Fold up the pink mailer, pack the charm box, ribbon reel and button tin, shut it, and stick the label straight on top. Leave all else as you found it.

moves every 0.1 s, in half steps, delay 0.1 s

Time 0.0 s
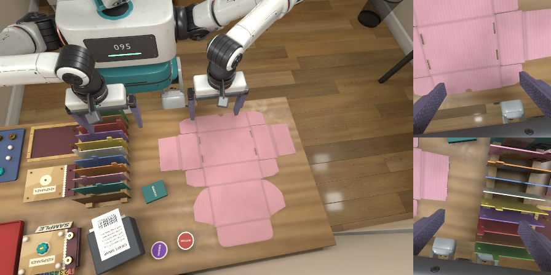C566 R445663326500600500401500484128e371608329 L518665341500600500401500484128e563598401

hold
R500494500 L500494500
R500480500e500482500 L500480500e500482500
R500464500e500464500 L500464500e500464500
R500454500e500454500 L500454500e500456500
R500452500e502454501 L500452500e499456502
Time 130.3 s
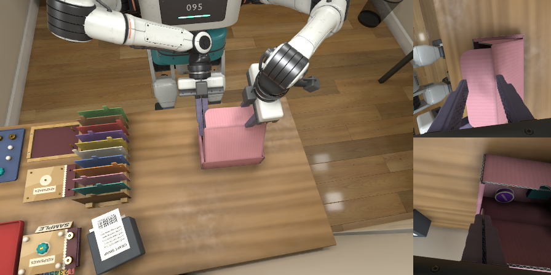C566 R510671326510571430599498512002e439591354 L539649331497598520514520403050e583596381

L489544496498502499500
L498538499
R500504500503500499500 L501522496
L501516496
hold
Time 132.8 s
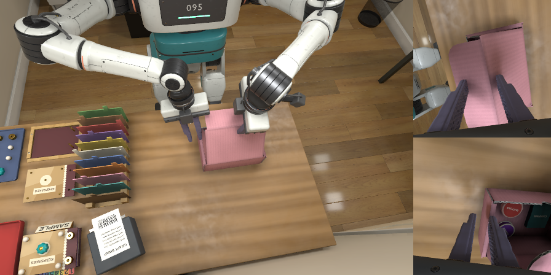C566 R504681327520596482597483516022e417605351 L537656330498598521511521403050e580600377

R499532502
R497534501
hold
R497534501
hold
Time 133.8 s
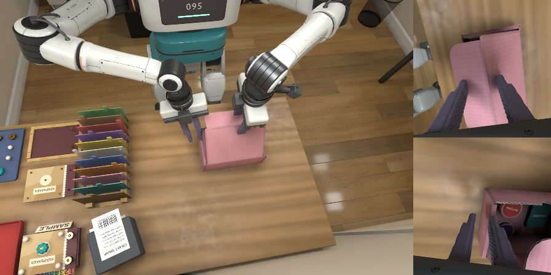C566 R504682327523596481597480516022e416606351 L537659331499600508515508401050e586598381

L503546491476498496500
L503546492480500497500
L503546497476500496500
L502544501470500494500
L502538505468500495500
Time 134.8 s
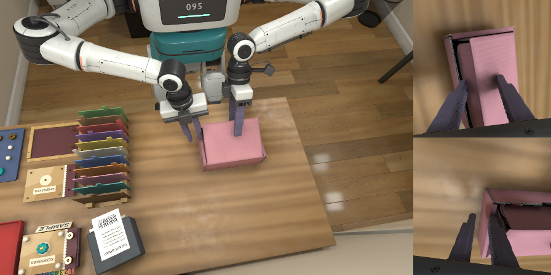C566 R504682327523596481597480516022e416606351 L536676334508589455515454412052e599596390

L501506496502500501500
hold
hold
L502510507516500502505
L500518519530500504500
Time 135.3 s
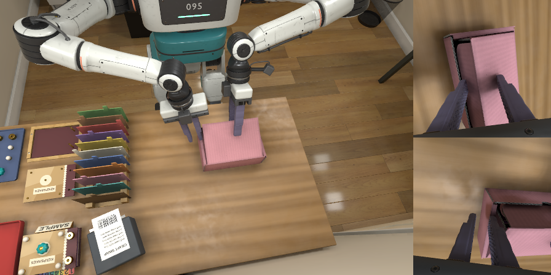C566 R504682327523596481597480516022e416606351 L536676334507589455515455412052e599596390

L498524523537500505500
L496524522536500507500
L496526518528500506500
L497528514520500503500
L497532514516500502500
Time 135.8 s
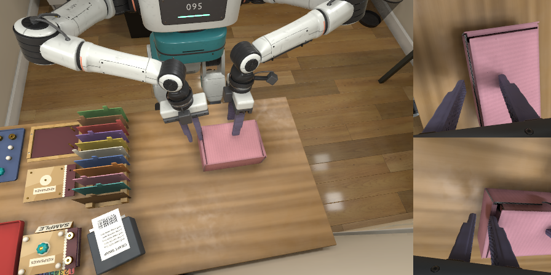C566 R504682327522596481597480516022e416606351 L536680339503598479517479404058e598599388

L500534513514500503500
L499526508
hold
L499512502506500500500
hold
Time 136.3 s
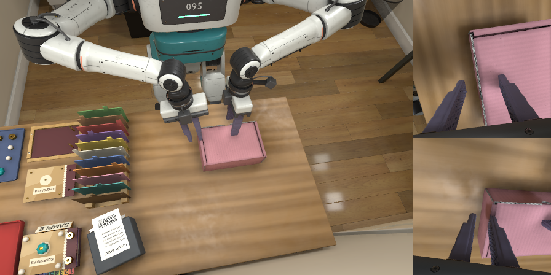C566 R504682327523596481597480516022e416606351 L535684341502599484517484403058e598602386

hold
R492508499500500506515 L504490501506500502473
R487480495500498506500 L508468501
R482446485496492505500 L518452492504500501500
R479424469490484505500 L530450487506500502500
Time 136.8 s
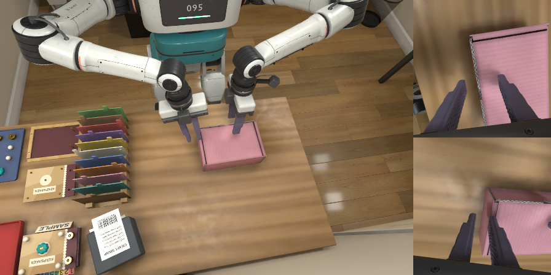C566 R503679326521596482597482517031e415606351 L537679340502599486517486402045e599601388

R479432441483466507500 L545464476509500503500
R477446417476450508500e483490511 L556480467511500506500e519504513
R470454406471444509500 L559486466511500506500
R462458412469442508500 L558484468511500506500
R442472424472444507500 L553488470509500505500
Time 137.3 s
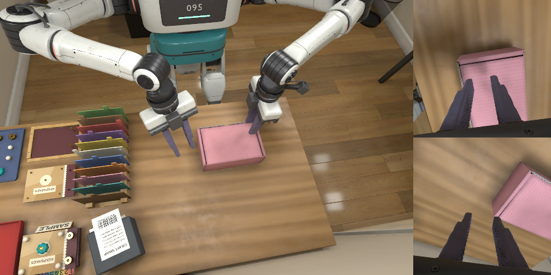C566 R495662307524593472583496556037e410602354 L550671333497600495517495402031e603601391

R425486437472446507500 L543492475507500505500
R413494445472446507500 L524494487
R409496450474446508500 L508498496
R409498450474448508500
R411498451474448508500e448528532
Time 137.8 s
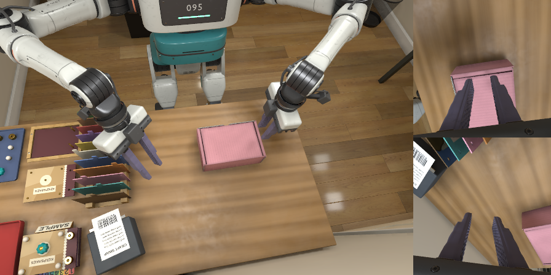C566 R473658291535586464545518588037e393610361 L558669329494600499517500402031e604603391

R411498451474448508500e458524529
R411498453474448508500
R411498451474448508500
R411498451474448508500
R411498451474448508500
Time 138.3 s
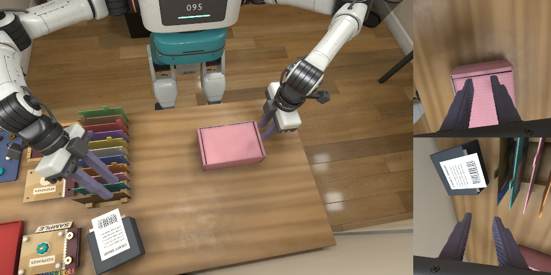C566 R449657278548580464498542591037e383617367 L558669329495600499518500402031e604603391

R415502452474452508500
R441526458478462507500
R467550463485474505500
R492558469492486504500
R505550481
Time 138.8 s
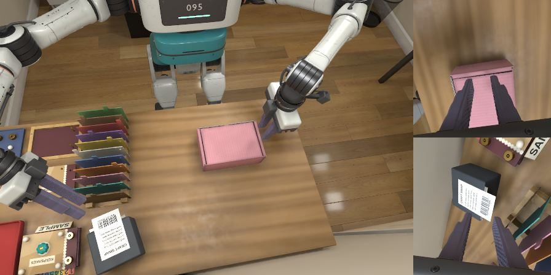C566 R433664266556576469466556576037e388623362 L558670329495600499518500402031e604603391

R508530490
hold
hold
hold
R509518499
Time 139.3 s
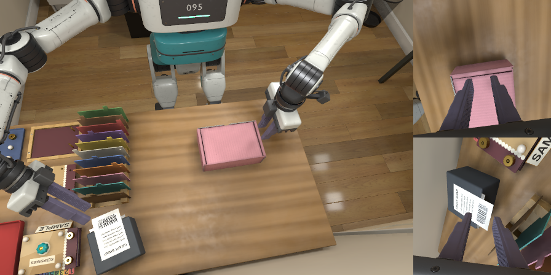C566 R434670264556577469465556575037e390626360 L558669329495600499518500402031e604603391

R518534498502502501500
R522540493
R524534487
R521528488
R513520492
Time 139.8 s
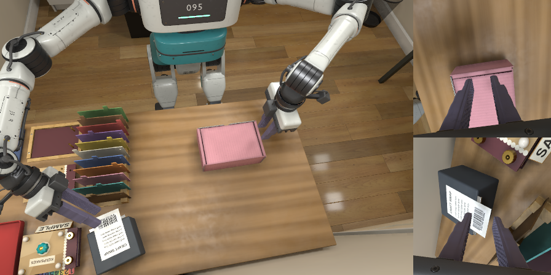C566 R439678263556577469466556576037e392629359 L558670329495600499518500402031e604603391

R510516495
R508512494
R506506496
R503502499
hold
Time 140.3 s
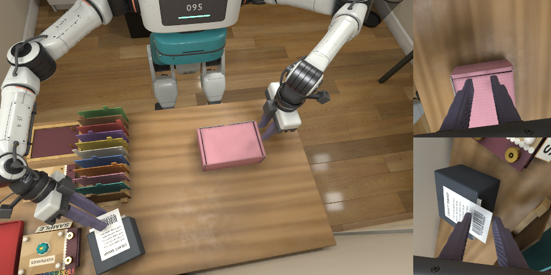C566 R441681261556577469466556576037e395630357 L558670329495600499518500402031e604603391

hold
R497498501500500500463
R497494503
R497494501
hold
R499502497
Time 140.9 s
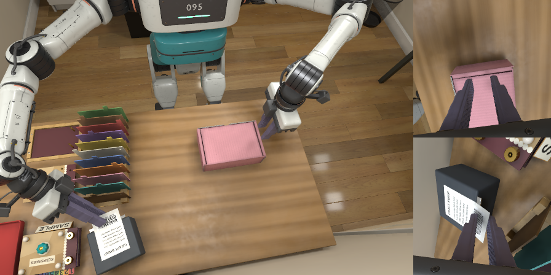C566 R441679262556576468466556575013e394630358 L558669329495600499518500402031e604603391

hold
hold
hold
R501512498
R503502497503500503500
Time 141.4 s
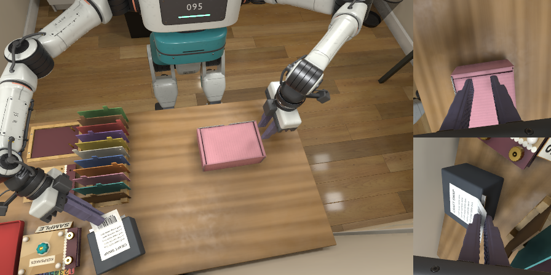C566 R441677262557576467466558574007e393629358 L558669329494600499518500402031e604603391

R504494495499500502500
R503486497494500498500
R503472499491500495500e483490513 Le500500500
R504454495488500493500
R503446499488500493500
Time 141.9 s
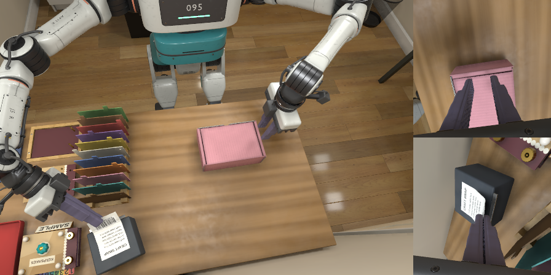C566 R442671260559572462468564570000e391628359 L558669329495600499518500402031e604603391

R501442503488500493500
R499444504488500493500
R499452504489500494500
R499472502
R500492500498500499500
